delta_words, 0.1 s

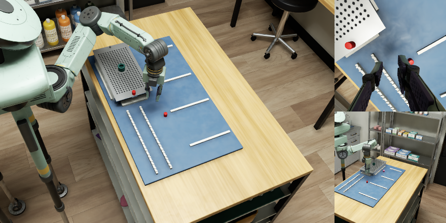R 12 1171 992, -1 100 0, 99 1 -14, 29. Base. Camera 1289, 5 79 61, 100 -6 0

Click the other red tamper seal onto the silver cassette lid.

R right 40 down 21 near 21 cw 16 B500500500
